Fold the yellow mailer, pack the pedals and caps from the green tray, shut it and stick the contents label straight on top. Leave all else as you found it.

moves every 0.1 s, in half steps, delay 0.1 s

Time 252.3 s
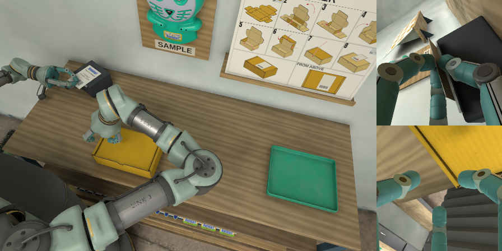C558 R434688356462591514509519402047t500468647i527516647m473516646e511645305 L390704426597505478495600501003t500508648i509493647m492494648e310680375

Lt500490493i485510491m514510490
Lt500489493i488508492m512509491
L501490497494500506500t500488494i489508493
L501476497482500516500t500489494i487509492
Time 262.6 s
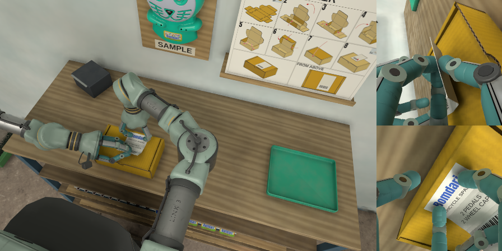C558 R463702367500600500474500403047t500468647i528515646m473516646e510638315 L455697346593536500477562425000t500507646i506496646m494496646e337647348

Lt500502500i501499500m499499500
Ri500502501 Lt500503500i502499500m498499500
Lt500504500i503498499m497498499
Lt500508500i507496500m493496500
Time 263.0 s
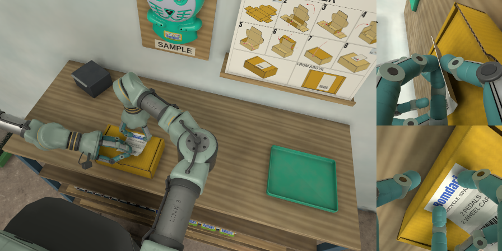C558 R463702367500600500474500403047t500468647i527516647m473516647e510638315 L455697346593536500476562425004t500511646i508495646m492494646e337647348

Lt500510500i508496500m492496500
Lt500510500i507497501
Lt500508500
hold
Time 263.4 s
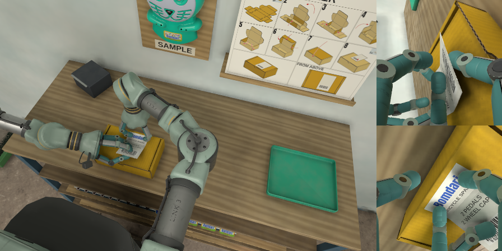C558 R463702367500600500474500403047t500468647i527516647m473516647e510638315 L455697346593536501477562425020t500520646i515491646m485490646e337647348

Rm498500501 L498496494t500503501
L497494492m499500500
Ri500501501 L499492491t500501501
L498490489t500500501
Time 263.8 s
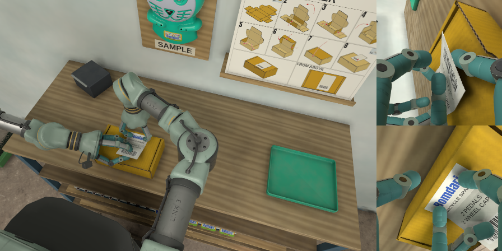C558 R463702367500600500474500403048t500468647i527516647m473516647e510638315 L455697346593536501477562425023t500522646i516491646m484490646e336646348

hold
L498492489t500500501
Ri501501501m498499501 L500490488
L498490489
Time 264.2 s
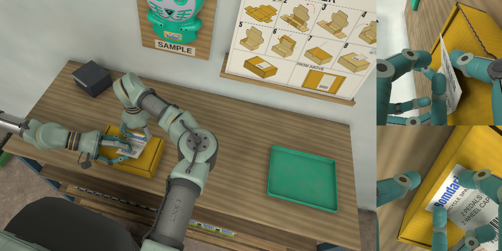C558 R463702367500600500474500403048t500468647i527516647m473516647e510638315 L455696346593536501477562425022t500519647i516491646m484490646e336645348

Ri501500501 L500490488
L499490487
L499488487t500501500
L499488487
